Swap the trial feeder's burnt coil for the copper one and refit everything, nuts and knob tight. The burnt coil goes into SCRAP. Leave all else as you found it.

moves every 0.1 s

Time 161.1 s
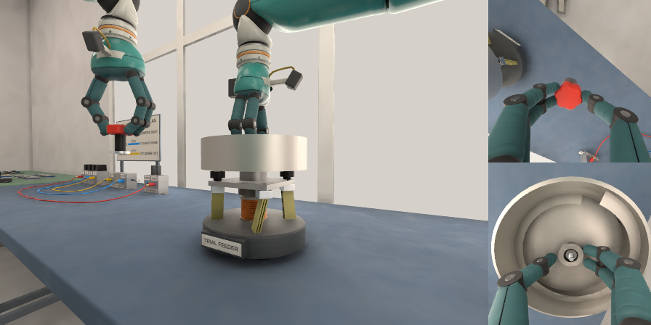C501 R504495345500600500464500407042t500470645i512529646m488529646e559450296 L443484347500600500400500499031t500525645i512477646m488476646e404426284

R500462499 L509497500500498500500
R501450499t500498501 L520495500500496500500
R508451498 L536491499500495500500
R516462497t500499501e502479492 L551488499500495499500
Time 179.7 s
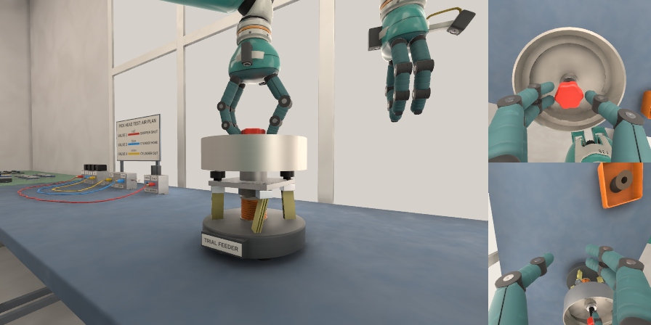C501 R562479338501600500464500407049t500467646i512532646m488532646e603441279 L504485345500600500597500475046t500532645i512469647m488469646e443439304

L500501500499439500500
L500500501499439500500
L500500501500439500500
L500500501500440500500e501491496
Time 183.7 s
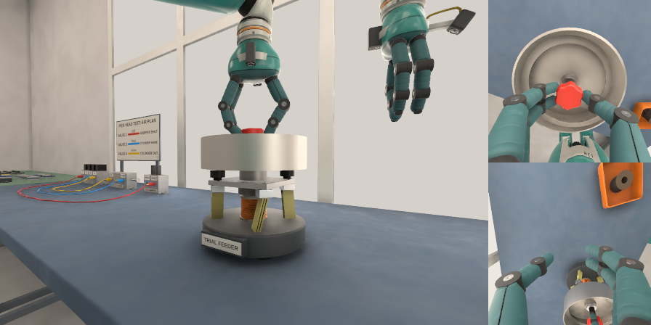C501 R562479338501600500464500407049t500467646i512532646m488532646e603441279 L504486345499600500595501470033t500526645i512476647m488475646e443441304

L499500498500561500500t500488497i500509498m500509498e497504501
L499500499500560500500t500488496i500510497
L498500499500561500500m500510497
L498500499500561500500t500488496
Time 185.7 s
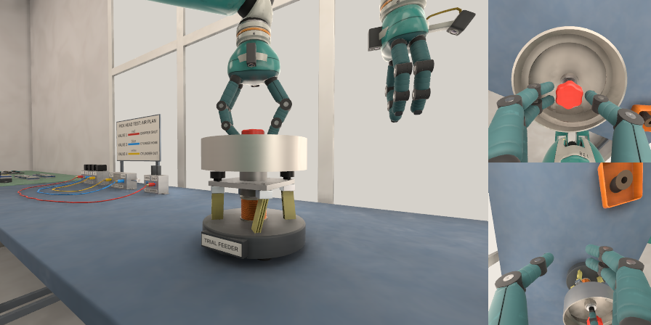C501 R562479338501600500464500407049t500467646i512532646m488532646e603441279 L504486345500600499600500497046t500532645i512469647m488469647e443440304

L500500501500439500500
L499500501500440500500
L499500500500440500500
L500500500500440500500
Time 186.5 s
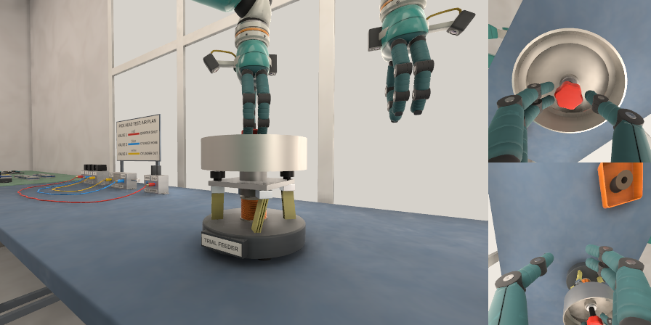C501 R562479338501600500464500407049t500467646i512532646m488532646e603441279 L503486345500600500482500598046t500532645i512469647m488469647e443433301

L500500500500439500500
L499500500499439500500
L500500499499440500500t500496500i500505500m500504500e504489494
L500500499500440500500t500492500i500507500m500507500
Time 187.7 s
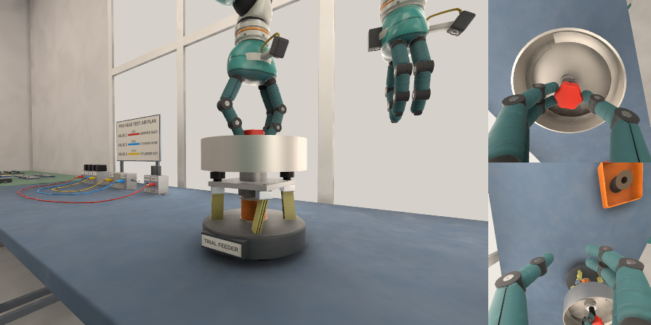C501 R562479338501600500464500407049t500467646i512532646m488532646e603441279 L503486345500600501412501452034t500526645i512475646m488474646e446425296

L500500500500525500500t500486496i500511497m500511497
L499500501500547500500t500476491i500519494m500518494
L500499501500558500500t500474489i500521493m500520493
L500499501500561500500t500473489i500522493m500522493e498508505
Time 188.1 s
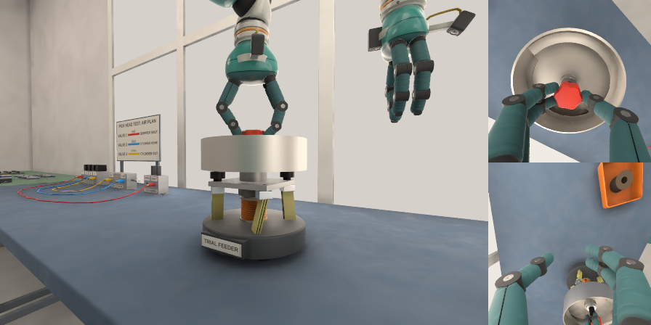C501 R562479338501600500464500407049t500467646i512532646m488532646e603441279 L503486345500600500400500507031t500524645i512476646m488475646e445428298

L500499501500561500500
L501499501500561500500
L501499501500561500500i500522492
L501499500501561500500
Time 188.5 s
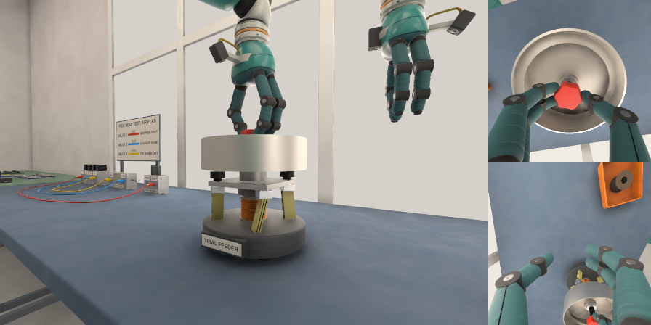C501 R562479338501600500464500407049t500467646i512532646m488532646e603441279 L503486345500600499444501583031t500524645i512476646m488475646e444432300

L501499500501561500500
L501499500500561500500
L501499500500561500500
L501499499501561500500e500504502
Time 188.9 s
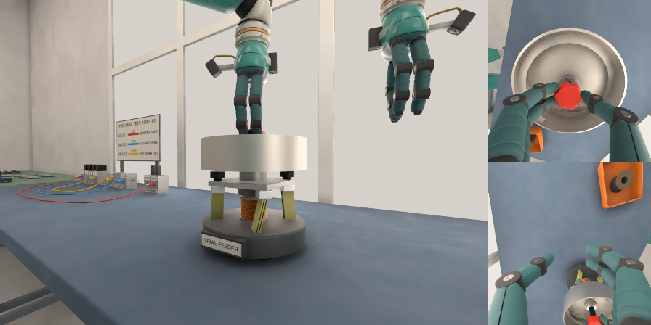C501 R562479338501600500464500407049t500467646i512532646m488532646e603441279 L503486345500600499530501596031t500524645i512476646m488475646e444436302

L500499499501561500500
L500499499500559500500
L500499499500551500500
L500499499500542500500t500470486i500525491m500524491
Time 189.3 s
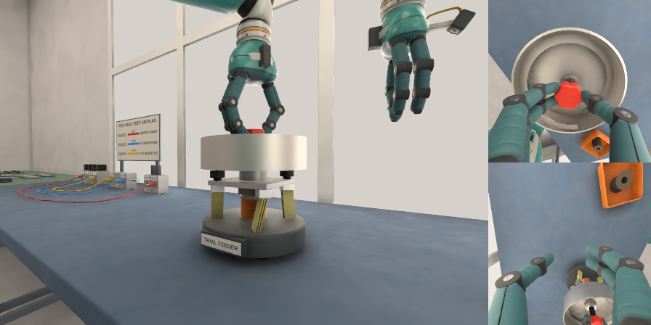C501 R562479338501600500464500407049t500467646i512532646m488532646e603441279 L504486345499600499591501542031t500524645i512477646m488476646e443438303

L500499499500538500500t500467483i500527489m500527489
L500499499500536500500t500463480i500530487m500529488
L499499499500528499500
L499499499500519499500
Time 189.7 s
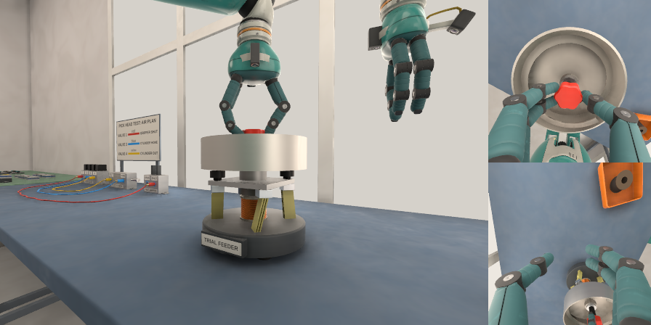C501 R562479338501600500464500407049t500467646i512532646m488532646e603441279 L504486345499600499600501496031t500524645i512477646m488476646e443440304

L500500500500492500500
hold
hold
L500500500500501500500
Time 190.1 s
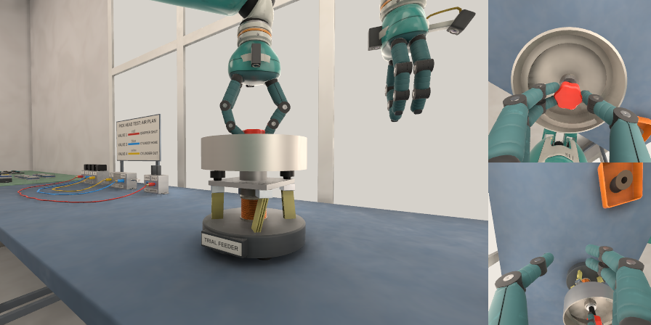C501 R562479338501600500464500407049t500467646i512532646m488532646e603441279 L504486345499600500600501503030t500524645i512477646m488476646e444440304

hold
L500499500t500480492i500516495m500516495
Lt500500501i500501500m500501500
Lt500501500i500499500m500499500
Lt500502500i500497500m500498500
Lt500503499i500497500m500497500
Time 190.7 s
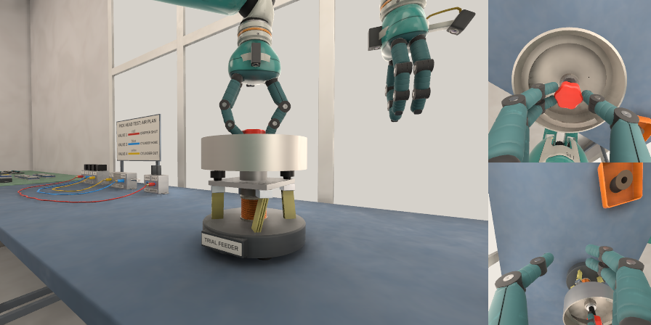C501 R562479338501600500464500407049t500467646i512532646m488532646e603441279 L504486345499600500600501503036t500527645i512475646m488473646e444440304

Lt500504500i500495500m500496500
Lt500505500i500495500m500495500
Lm500497500
Li500498500
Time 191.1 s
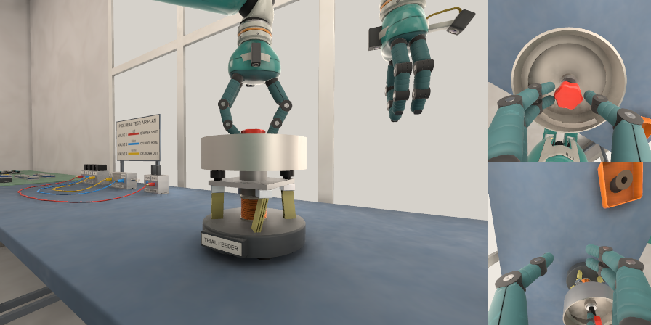C501 R562479338501600500464500407049t500467646i512532646m488532646e603441279 L504486345499600500600501503045t500531645i512469646m488469646e444440304

hold
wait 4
L500494500
L499483500
L498472500
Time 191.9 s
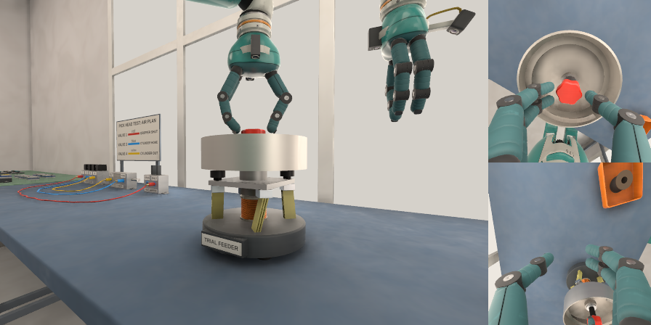C501 R562479338501600500464500407049t500467646i512532646m488532646e603441279 L504483345499600500600501503046t500532645i512469646m488469646e444439303

L494464500
L483467501
L467480502
L450495504
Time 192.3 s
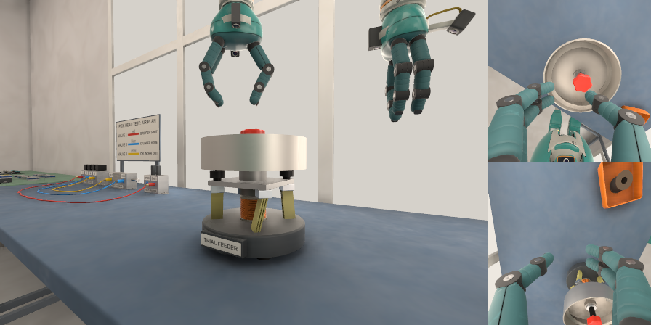C501 R562479338501600500464500407049t500467646i512532646m488532646e603441279 L494470345499600500600501503046t500532645i512469646m488469646e441434301

L438505504
L431509504e442504491
L430511504
L434511504
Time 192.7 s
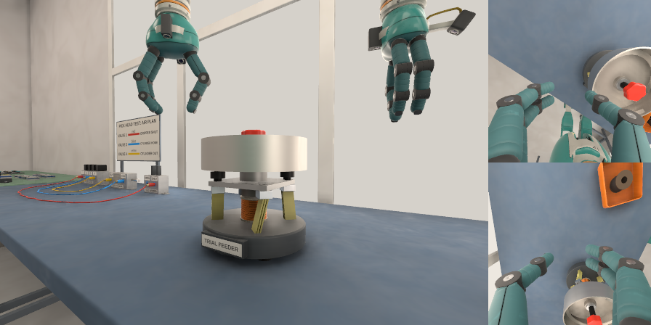C501 R562479338501600500464500407049t500467646i512532646m488532646e603441279 L465474347500600500600500503046t500532645i512469646m488469646e417436297

L439511504500500501500
L450507503
L465505502
L481503501
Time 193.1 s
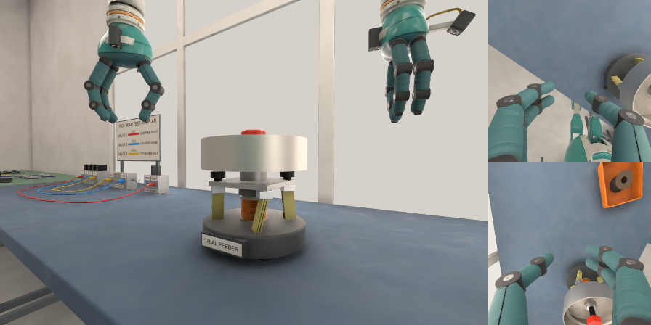C501 R562479338501600500464500407049t500467646i512532646m488532646e603441279 L447477348499600500600501503046t500532645i512469646m488469646e403439292

L493501501
hold
hold
L500500500
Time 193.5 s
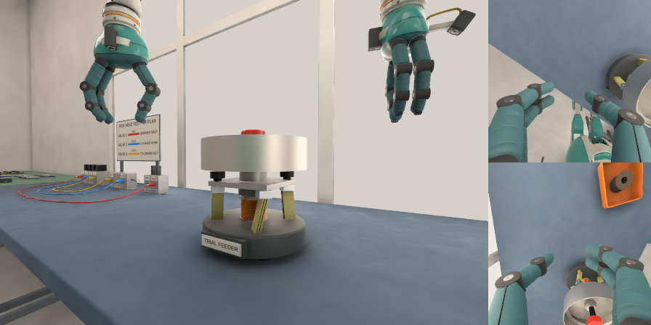C501 R562479338501600500464500407049t500467646i512532646m488532646e603441279 L445478348499600500600501503046t500532645i512469646m488469646e402440291

hold
hold
hold
hold
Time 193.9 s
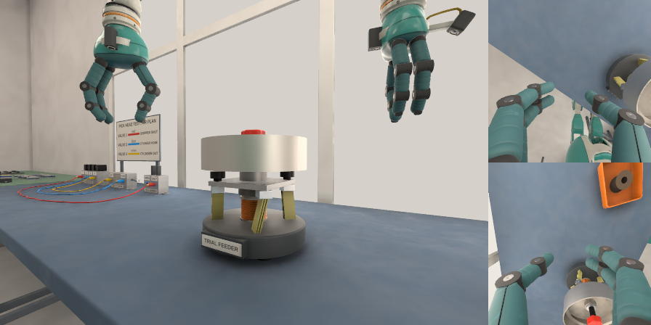C501 R562479338501600500464500407049t500467646i512532646m488532646e603441279 L445478348499600500600501503046t500532645i512469646m488469646e402440291

hold
hold
hold
hold
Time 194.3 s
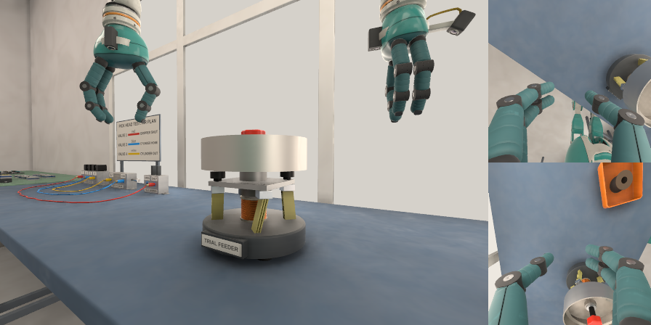C501 R562479338501600500464500407049t500467646i512532646m488532646e603441279 L445478348499600500600501503046t500532645i512469646m488469646e402440291

done
